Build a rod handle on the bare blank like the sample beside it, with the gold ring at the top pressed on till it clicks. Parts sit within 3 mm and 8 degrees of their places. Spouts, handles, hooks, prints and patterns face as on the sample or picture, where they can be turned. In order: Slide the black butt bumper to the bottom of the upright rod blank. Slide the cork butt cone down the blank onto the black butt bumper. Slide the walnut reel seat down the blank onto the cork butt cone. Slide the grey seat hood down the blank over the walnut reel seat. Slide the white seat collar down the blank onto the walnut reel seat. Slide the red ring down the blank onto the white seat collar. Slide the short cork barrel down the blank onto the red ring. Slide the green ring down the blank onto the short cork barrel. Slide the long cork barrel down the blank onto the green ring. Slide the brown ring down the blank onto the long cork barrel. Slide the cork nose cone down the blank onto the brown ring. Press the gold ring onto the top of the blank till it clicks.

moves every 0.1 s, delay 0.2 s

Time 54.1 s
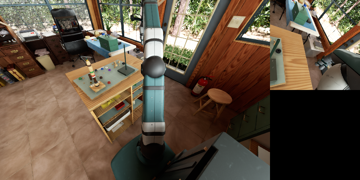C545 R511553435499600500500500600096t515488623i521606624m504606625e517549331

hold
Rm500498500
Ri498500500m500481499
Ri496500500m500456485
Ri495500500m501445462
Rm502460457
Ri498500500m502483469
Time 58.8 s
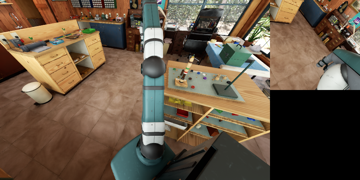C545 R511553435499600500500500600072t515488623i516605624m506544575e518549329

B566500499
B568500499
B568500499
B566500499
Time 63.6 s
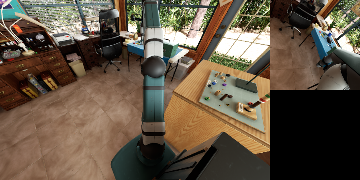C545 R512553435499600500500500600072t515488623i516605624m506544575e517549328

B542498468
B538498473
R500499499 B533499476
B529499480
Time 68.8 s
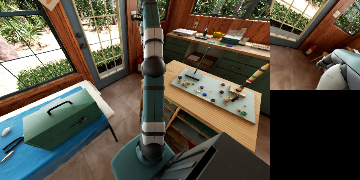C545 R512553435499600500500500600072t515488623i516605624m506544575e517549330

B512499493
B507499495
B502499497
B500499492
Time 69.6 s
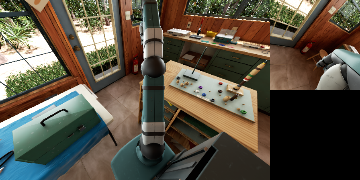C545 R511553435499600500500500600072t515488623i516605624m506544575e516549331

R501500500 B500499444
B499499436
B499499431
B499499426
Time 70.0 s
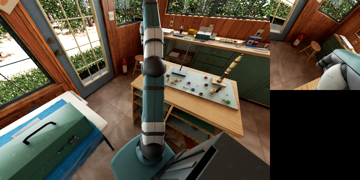C545 R512553435499600500500500600072t515488623i516605624m506544575e515549331

R501500500 B500499423
R501500500 B500499421
B499499421
B498499423
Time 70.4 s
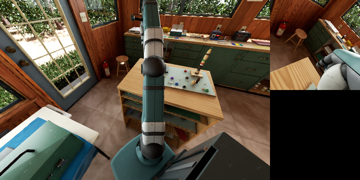C545 R512553435499600500500500600072t515488623i516605624m506544575e515549331

B499499425
B499499428
B499499435
B499499442
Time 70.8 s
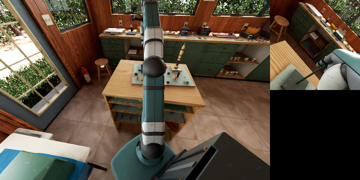C545 R512553435499600500500500600072t515488623i516605624m506544575e515549331

B499499449
R499500500 B499499458
B499499468
B499499479
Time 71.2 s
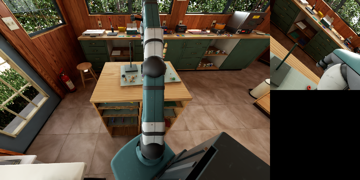C545 R512553435499600500500500600072t515488623i516605624m506544575e516549331

R499500500 B499499489
hold
hold
R500500500 B500500500
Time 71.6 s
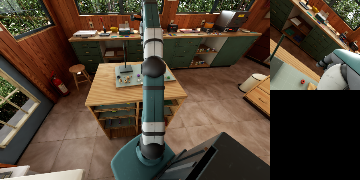C545 R511553435499600500500500600072t515488623i516605624m506544575e517549331

hold
Re500495497
Re500490494
Re500486491
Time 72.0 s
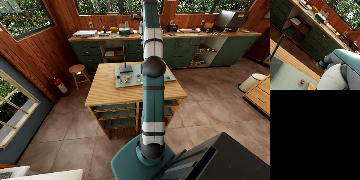C545 R511553435499600500500500600072t515488623i516605624m506544575e517549331

R500501500e500484490
Re500482490
Re500479490
Re500477490
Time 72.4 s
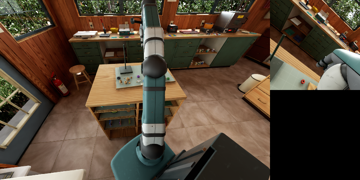C545 R511557435499600500500500600072t515488623i516605624m506544575e517547328

Re500476490
Re500476490
Re500475491
Re500475492
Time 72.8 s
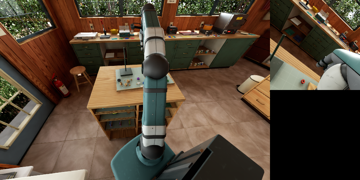C545 R511564435499600500500500600072t515488623i516605624m506544575e517545324

Re500475493
Re500476494
Re500477495
Re500478496
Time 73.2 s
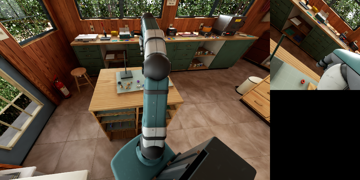C545 R511573435499600500500500600072t515488623i516605624m506544575e517543320

Re500478496
Re500478497
Re500478498
Re500479499
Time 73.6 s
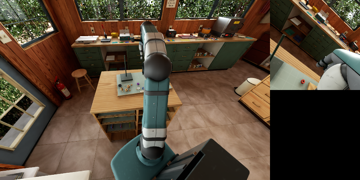C545 R511582435499600500500500600072t515488623i516605624m506544575e517542318

R500500500e500479499
Re500479499
Re500482500
Re500486500
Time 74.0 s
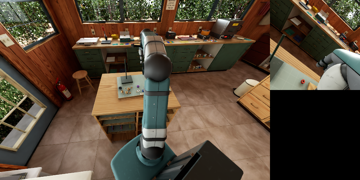C545 R511590435499600500500500600072t515488623i516605624m506544575e517541318

R500499500e500489500
Re500491500
hold
Re500496500
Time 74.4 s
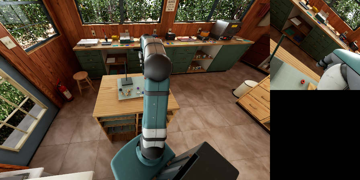C545 R511597435499600500500500600072t515488623i516605624m506544575e517541318

hold
hold
hold
hold
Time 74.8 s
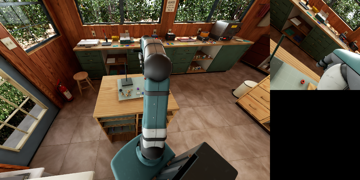C545 R511598435499600500500500600072t515488623i516605624m506544575e517540318

R497504499t500510501i500490501
R493511497t500512501i500489501
R486522495500500502500t500514501i500487501
R480531492500502504500t500512500i500487500
R477537490500505507500t500513500i500487500
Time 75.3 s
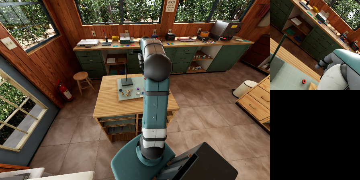C545 R510600434499600500499500600059t515496624i516596625m506544575e516540317

R476539489500508509500t500512500i500489500
R476539490501510511500t500512500i500489500m500500499
R478538490502511512500t500502500i500497500m500499500
R478537490502511512500t500503500i500495500m500499500
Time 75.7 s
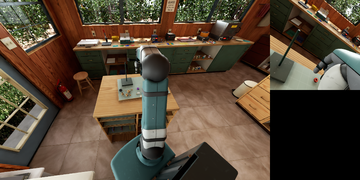C545 R500616430489599500506500600036t515511624i516581625m506544575e514540316

R478537490502510512500t500499500i500502500m500500501
R477538489503510512500
R476540489503509513500m500501500
R475541489504507512500
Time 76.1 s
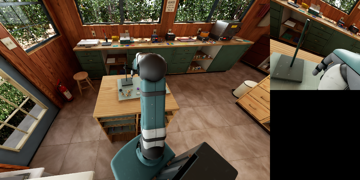C545 R490632426472596506523500597028t515516625i516575625m506543574e512540318

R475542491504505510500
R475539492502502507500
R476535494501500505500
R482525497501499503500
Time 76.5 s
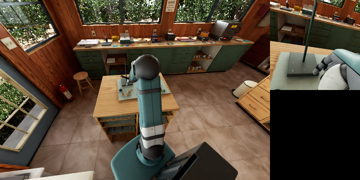C545 R479650422457589515533500594031t515515625i516578625m506544574e508544324

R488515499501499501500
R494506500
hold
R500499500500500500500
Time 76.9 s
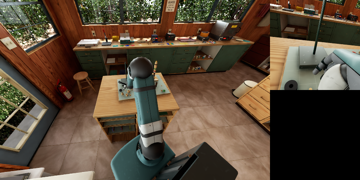C545 R471661421452587516532500595031t515515625i516578625m506544574e504549330

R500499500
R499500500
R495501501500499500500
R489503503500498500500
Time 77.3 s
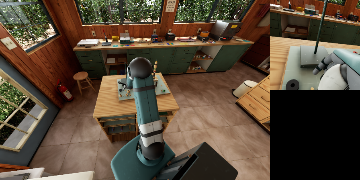C545 R471662421452586516532500595031t515515625i516578625m506544574e504550330

R481507505500497500500
R476512506500496500500
R480517505500496500500
R487520503
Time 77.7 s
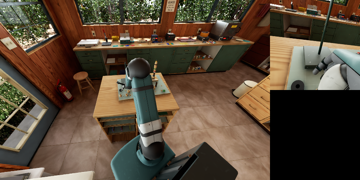C545 R466663422452586515529500596031t515515625i516578625m506544574e501551332

R494517501
R498512501
R500508500
R500506500
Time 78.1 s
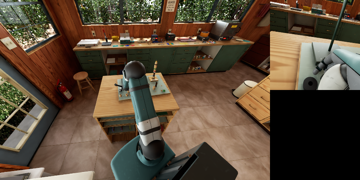C545 R460671423452587513526500597031t515515625i516578625m506544574e498557337

hold
R500504500
Ri499500500
hold
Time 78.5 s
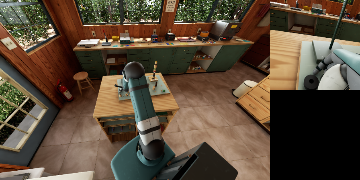C545 R459673424451586513526500597030t515516624i516578625m506544574e497558339

Rt500501500
R501502500t500506500i500494500m500500499
R501500500t501511499i501489499m500500497
Rt501514498i501486498
Rt500513498i501487498m500500497
Rm500500497
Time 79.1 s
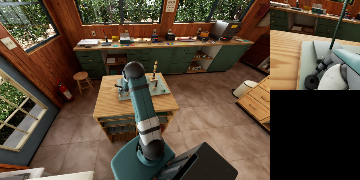C545 R459673423451586513526500597020t516523624i516571625m506544572e497558338

Rt500504500i500496500m500500497
Rt500503500i500498500m500500497
Rm500500497
R501499500t500505499i500494499m500500497
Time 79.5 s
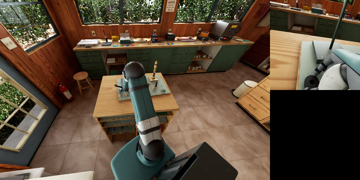C545 R459673423451586513526500597017t515525624i515569625m506544569e497558338

R500493500
R501486502
R504476507500501500500
R508466513500502500500
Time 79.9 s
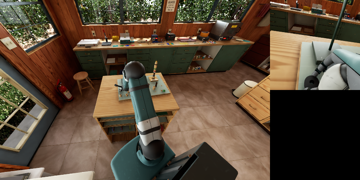C545 R460671423451586513526500597016t515525624i515569625m506544565e498557338

R512460518500503500500
R514457521500503500500
R517455521500504500500
R519454520500504500500
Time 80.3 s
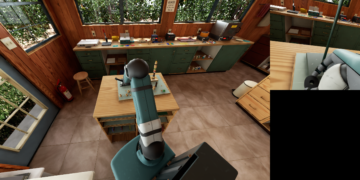C545 R463656430452586515530500596016t515525624i515569625m506544565e501552333

R520455519500504500500
R521455519500504500500
R521455518500504500500
R521455518500504500500
